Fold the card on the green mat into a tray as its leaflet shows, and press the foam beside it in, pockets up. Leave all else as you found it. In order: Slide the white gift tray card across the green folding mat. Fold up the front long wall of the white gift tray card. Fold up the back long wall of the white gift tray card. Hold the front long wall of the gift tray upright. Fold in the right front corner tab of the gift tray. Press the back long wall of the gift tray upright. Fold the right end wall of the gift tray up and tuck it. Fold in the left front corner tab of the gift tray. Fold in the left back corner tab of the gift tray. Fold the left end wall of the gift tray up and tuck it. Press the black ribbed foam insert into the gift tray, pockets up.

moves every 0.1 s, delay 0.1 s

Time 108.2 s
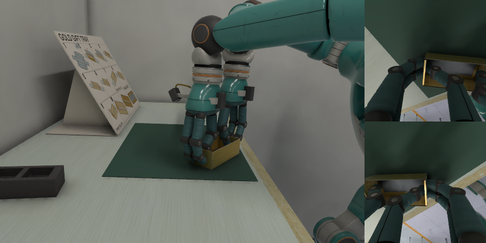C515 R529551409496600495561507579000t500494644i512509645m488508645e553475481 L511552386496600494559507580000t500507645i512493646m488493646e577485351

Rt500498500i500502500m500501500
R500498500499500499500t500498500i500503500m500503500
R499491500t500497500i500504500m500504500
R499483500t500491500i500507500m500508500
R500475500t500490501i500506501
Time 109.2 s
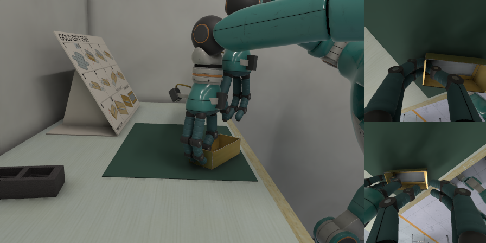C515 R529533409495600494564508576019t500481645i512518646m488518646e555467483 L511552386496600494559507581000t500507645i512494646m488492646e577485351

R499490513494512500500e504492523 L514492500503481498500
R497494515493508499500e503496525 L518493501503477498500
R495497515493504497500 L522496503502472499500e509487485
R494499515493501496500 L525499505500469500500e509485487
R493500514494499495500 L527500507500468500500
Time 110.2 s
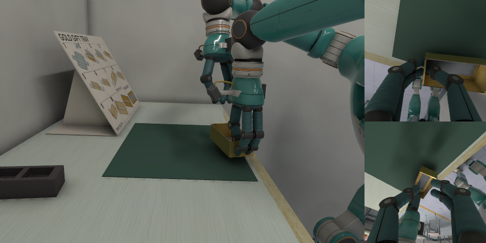C515 R524527421509596474575510565021t500481645i512519647m488518647e555470501 L534549392500600498466502594000t500507645i512494646m488492646e584474340

R498502499500497494500 L518500511500478499500e502491503
R500502497500498494500 L514500510500482499500e501491505
R502501495500498495500 L510500509500485500500
R503501495501499496500 L508500506500489500500
L504500503500494500500
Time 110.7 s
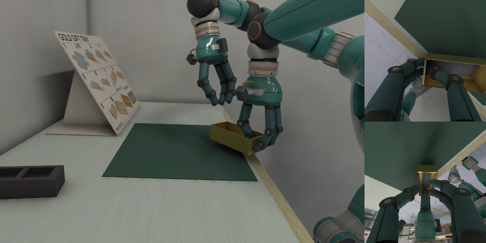C515 R524528420522594474572502569021t500481645i512519647m488518647e553474496 L543549398501600499432502574000t500507645i512494646m488492646e585470342

hold
hold
hold
B501500500
B509500500
L500500500 B522500500
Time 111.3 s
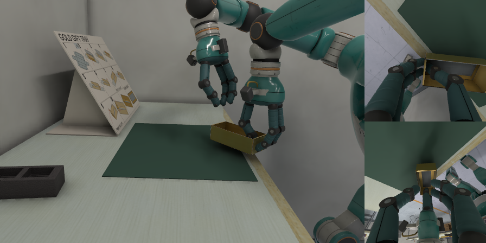C515 R525528419523594475572500569021t500481645i512519647m488518647e553474495 L544549399501600499428502570000t500507645i512494646m488492646e585470342

B537500500
B549500500
B555500500
B556500500
B551500500
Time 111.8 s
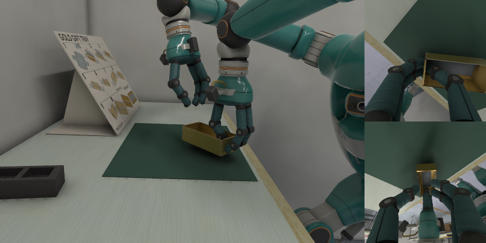C515 R504528415523594475572500569021t500481645i512519647m488518647e532474491 L523549395501600499429502570000t500507645i512494646m488492646e565470337

B541500500
B528500500
B513500500
L503498501
hold
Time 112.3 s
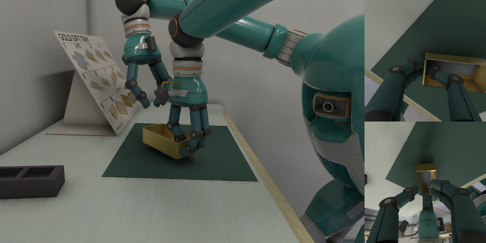C515 R484528411524594475572500569021t500481645i512519647m488518647e513474487 L503549391501600499429502570000t500507645i512494646m488492646e546470333

hold
hold
hold
hold
hold
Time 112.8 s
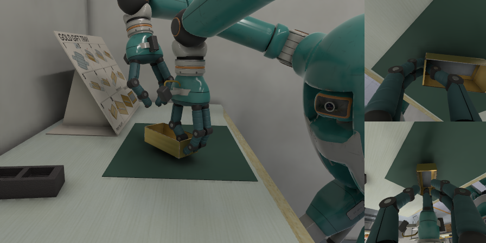C515 R486528411523594475572500569021t500481645i512519647m488518647e513474487 L505549391501600499429502570000t500507645i512494646m488492646e546469334

L499502500499500499500
L499505501498500498500
L499506501498500498500
L498505501498500498500
L499504501
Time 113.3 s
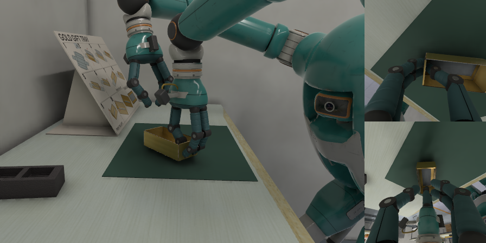C515 R485528411523594475572500569021t500481645i512519647m488518647e513474487 L504551391504600496429505570000t500507645i512494646m488492646e545471335

L499503501499500499500
hold
hold
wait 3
L501500500
hold
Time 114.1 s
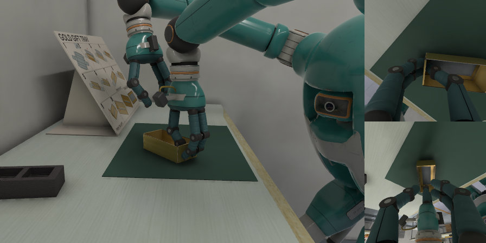C515 R486528411523594475572500569021t500481645i512519647m488518647e513474487 L504552391505600495429507570000t500507645i512494646m488492646e544472337

hold
hold
L500500500501500499500t500489495i500510495m500508497
Lt500499500i500501500m500501500
Lt500502500i500499500m500499500
L500498500499500501500t500503500i500497500m500497500
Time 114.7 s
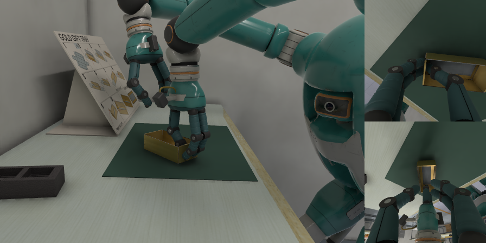C515 R486528411523594475572500569021t500481645i512519647m488518647e513474487 L504552391506600496429507570000t500508646i512493647m488492646e544472337

L499490499t500503499i500496499m500496499
L496480498t500508500i500491500m500492500
L489472493t500516500i500484500m500484500
L481469488500499500500t500523501i500479501m500478501
L470471482500493501500t500527500i500476500m500472500
